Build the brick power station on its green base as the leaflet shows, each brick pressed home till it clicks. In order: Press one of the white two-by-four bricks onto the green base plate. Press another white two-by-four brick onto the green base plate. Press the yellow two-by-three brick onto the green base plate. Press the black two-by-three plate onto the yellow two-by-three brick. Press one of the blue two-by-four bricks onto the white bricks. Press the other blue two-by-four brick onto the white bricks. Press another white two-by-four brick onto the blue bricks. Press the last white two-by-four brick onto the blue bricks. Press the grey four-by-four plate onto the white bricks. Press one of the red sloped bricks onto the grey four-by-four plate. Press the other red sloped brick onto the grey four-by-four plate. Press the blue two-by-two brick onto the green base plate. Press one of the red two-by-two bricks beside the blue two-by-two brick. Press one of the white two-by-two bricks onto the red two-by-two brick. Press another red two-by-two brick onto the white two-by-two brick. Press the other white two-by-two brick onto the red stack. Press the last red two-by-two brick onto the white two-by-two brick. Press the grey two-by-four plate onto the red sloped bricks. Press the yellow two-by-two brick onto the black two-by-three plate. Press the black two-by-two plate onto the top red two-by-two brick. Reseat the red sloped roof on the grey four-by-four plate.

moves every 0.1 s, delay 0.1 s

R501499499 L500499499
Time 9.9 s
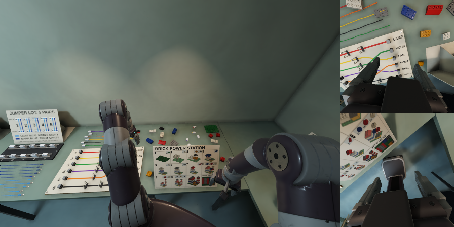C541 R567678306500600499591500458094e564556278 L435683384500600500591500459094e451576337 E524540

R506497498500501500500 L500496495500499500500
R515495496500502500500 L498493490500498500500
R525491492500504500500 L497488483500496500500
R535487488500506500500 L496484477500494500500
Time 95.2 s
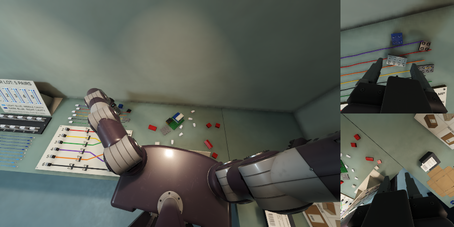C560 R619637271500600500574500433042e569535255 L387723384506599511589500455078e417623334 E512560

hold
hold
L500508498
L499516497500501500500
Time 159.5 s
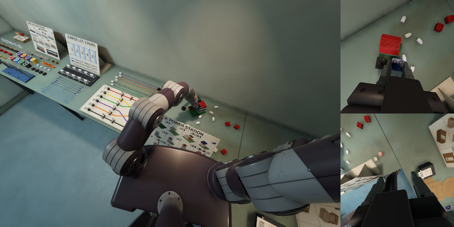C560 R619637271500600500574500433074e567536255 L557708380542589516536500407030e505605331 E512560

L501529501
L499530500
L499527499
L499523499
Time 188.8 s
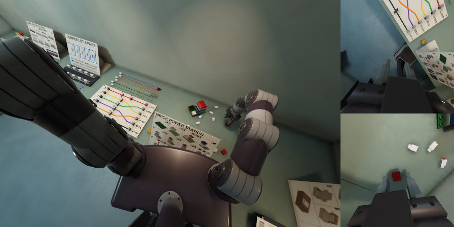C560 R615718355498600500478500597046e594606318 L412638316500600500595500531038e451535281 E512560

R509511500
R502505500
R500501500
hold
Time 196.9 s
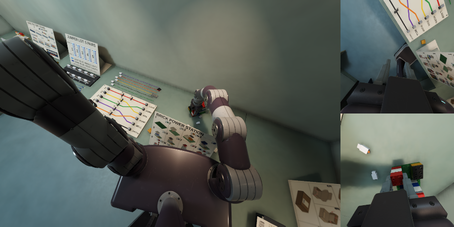C560 R553722377500600500466500594030e554614330 L412638316500600500595500531038e452535281 E512560

R501510499
hold
hold
R501506498
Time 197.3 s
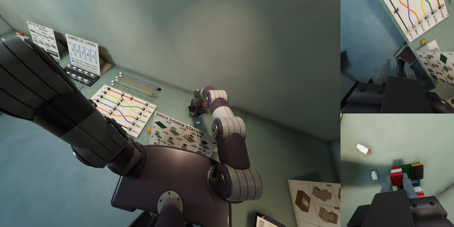C560 R553722378500600500466500594030e554615330 L412638316500600500595500531038e452535282 E512560

R501502498
R501501498
hold
hold
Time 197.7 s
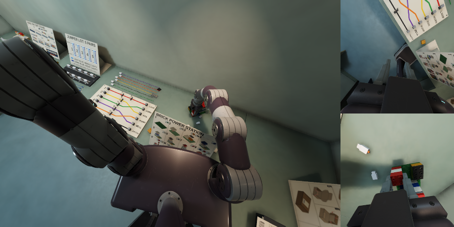C560 R553722376500600500466500594030e554614329 L412638316500600500595500531038e452535280 E512560

R500501499500500500512
hold
hold
hold
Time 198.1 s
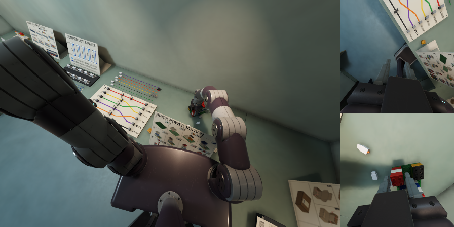C560 R552723376500600500466500594042e554614329 L412638316500600500595500531038e452535280 E512560

R501497498
R501488498
R501479498500501500500
R504474493500507500500
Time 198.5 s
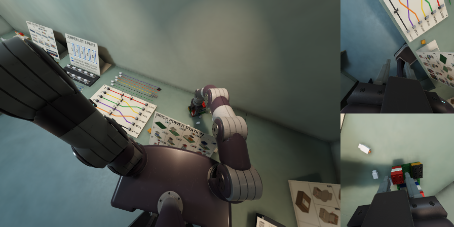C560 R552718376500600500467500594042e554609329 L412638316500600500595500531038e452535280 E512560

R509475486500514499500
R515484479500522498500
R520494473500530497500
R525499471500533497500
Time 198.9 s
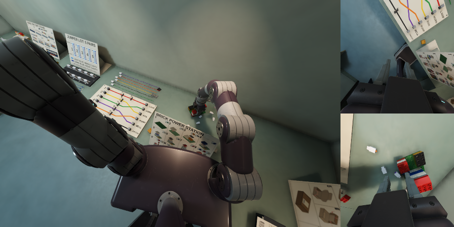C560 R557711370503600500492500600042e556599327 L412638316500600500595500531038e452535281 E512560

R527500471499533497500
R527500472499533497500
R528500472498533497500
R528500471498533497500
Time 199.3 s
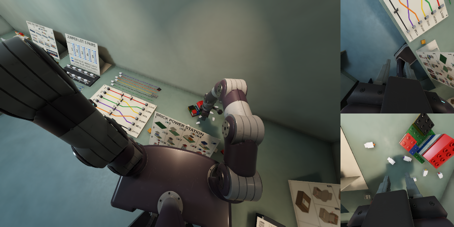C560 R569711357507600497542500591042e561594325 L412638316500600500595500531038e452535281 E512560

R528501472498533497500
R527501472497533497500
R525501471496533498500
R523501470497532498500
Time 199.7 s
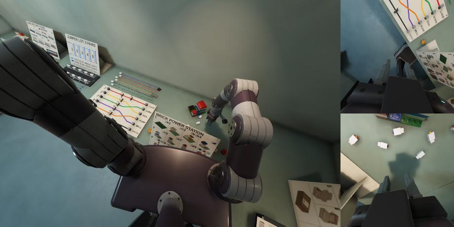C560 R582712344507599489585500553042e571592321 L412638316500600500595500531038e452535281 E512560

R521502469497532498500
R517503467496533499500
R514503467496533500500
R510503465497532500500
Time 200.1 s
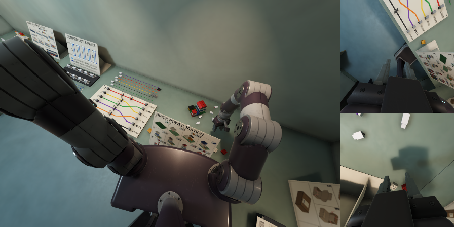C560 R589713330501598481600500505042e581591317 L412638316500600500595500531038e452535281 E512560

R506504463497532500500
R500507460496532501500
R496509459497532501500
R492511462497528501500
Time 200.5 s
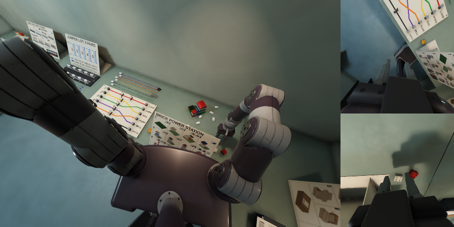C560 R590716313490597479590500457042e589592312 L412638316500600500595500531038e451535281 E512560

R491512468498522501500
R493512480499514501500
R496509490499507501500
R498505496e504505503 Le500501500
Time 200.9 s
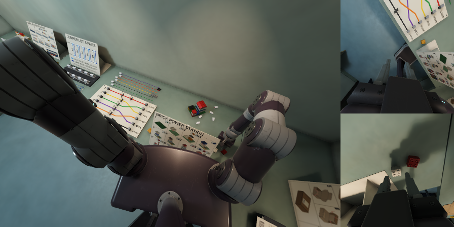C560 R587721304483597480577500437042e593597310 L412638316500600500595500531038e451535281 E512560

hold
hold
R500499499
hold
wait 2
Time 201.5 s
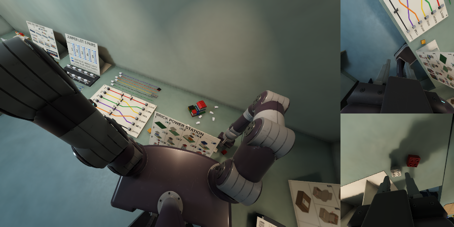C560 R587722304483596480577500436042e594597310 L412638316500600500595500531038e452535281 E512560

hold
hold
R499500500
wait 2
R500499499
hold
R499500499500500500504
R497502497498500502500
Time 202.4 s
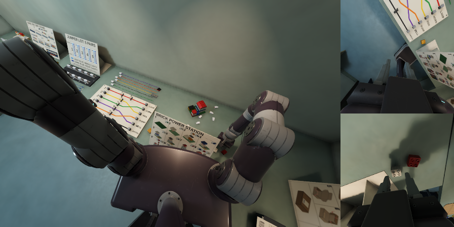C560 R586722304483596480577500436044e593597311 L412638316500600500595500531038e452535281 E512560

R495505495496501504500
R495510496495501504500
R495514496495500504500
R497516497
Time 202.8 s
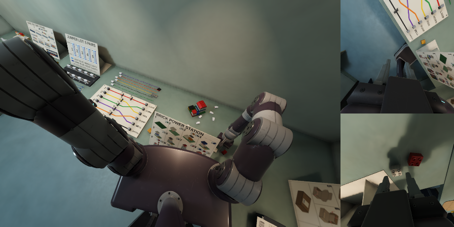C560 R584725302478594474577500436046e594603312 L412638316500600500595500531038e452535281 E512560

R499516499
R500511500
R500506499
hold
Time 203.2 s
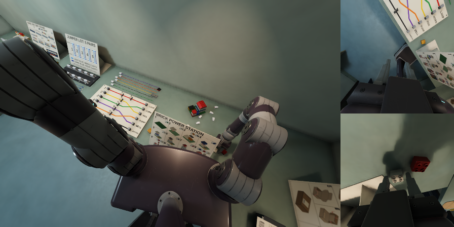C560 R584731302477593472577500436046e594608313 L412638316500600500595500531038e452535281 E512560

R500500499
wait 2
R500499500500500500460
R500499500500500500460
R500500499500500500460
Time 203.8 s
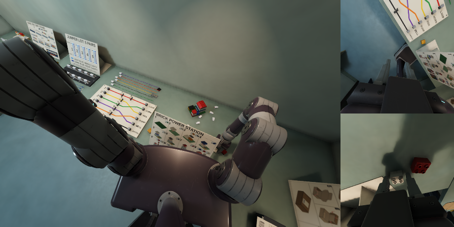C560 R584732302477593472577500436046e594609313 L412638316500600500595500531038e452535281 E512560

R500500499500500500490
R501496502500498500490
R504489508500494500490
R506484518500487500500
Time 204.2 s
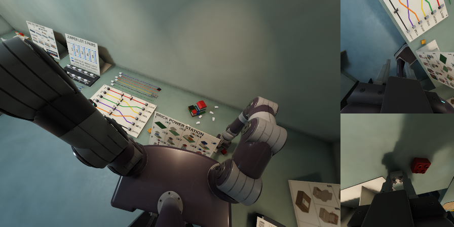C560 R584731303477593472578500437030e594608313 L412638316500600500595500531038e452535281 E512560

R508484529500477500500
R508484537500470499500
R505485539500468499500
R500486538500467500500
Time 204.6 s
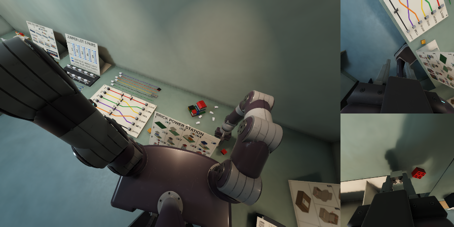C560 R588724317490593466596500471030e585603319 L412638316500600500595500531038e452535281 E512560

R495488536500466500500
R491489534500466500500
R487489533500467500500
R483490531500467499500
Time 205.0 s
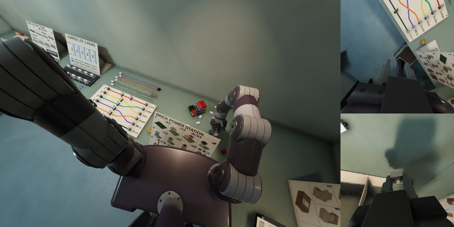C560 R585718333508593465597500522030e572602325 L412638316500600500595500531038e452535281 E512560

R480491530500467499500
R478491530501466500500
R477492528501466500500
R476493529500467500500
